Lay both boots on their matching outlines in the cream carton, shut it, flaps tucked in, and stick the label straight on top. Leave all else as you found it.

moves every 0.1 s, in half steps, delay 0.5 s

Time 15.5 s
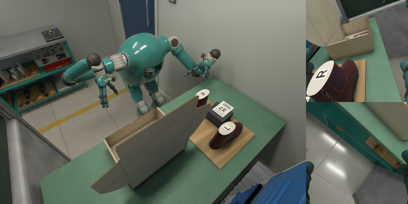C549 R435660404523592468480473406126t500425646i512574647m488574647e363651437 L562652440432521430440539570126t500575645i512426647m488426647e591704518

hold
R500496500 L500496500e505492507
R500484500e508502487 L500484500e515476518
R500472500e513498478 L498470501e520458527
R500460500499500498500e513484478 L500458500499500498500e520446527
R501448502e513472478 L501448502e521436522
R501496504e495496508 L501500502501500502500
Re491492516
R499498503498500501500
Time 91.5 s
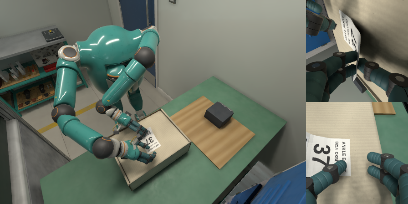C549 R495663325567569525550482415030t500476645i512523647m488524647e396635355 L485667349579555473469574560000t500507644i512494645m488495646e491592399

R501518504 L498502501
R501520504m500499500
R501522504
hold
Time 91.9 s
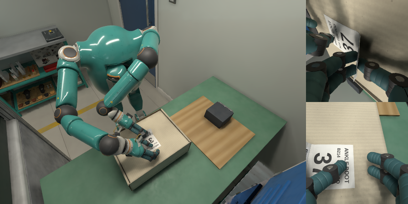C549 R498666328567570525551481416030t500476645i512523647m488524647e397637355 L486669349574564480464564568000t500507644i512494646m488495646e493593399

R501522502t500499501
hold
Rm500497500
Lt500492497i500509496m500509496
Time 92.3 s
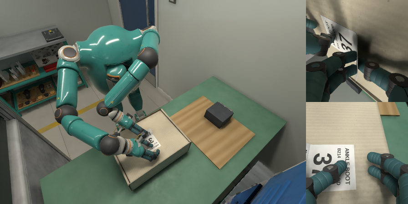C549 R498666328568569525550481416030t500476645i512523647m488524647e397638356 L485670349574565481463563569000t500507644i512493646m488495646e493593399

Lt500497499i500503499m500503499
Rt500498502 Lt500501500i500499500m500499500
Rm500496500 L501498497t500502500i500498500m500497500
Lt500503500i500497500m500496500
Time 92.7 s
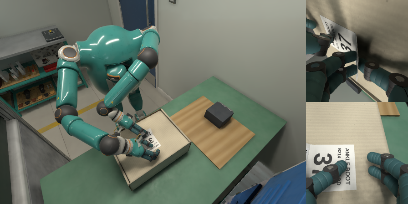C549 R498666328568569525550481416030t500477645i512523647m488524646e397638356 L485670349574565481463563569000t500507644i512493646m488495646e493593399

Lt500504500i500496500m500495500
Rm500495500 Lt500507500i500495500m500493500
Rt500497501 Lt500507500i500495500m500494500
Lt500507500
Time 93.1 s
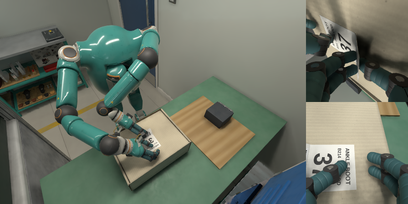C549 R498666328568569525550481416030t500477645i512523647m488525647e397638356 L485670349574565481463563569000t500508645i512492646m488495646e493593399

Rt500497501 Lt500506501i500498501m500497501
Lt500506501
Rm500495499 L499498503t500506502
L499496503
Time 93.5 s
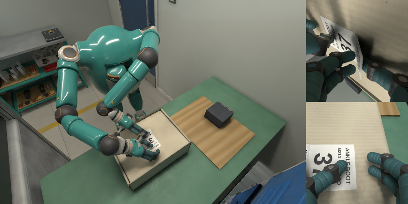C549 R498666328568569525550481416030t500477646i512523647m488524647e397638356 L485670349574565481463563569008t500513645i512488646m488489646e493593399

L499496504
R501522504 L498496507
L494494513t500504501
L489494521
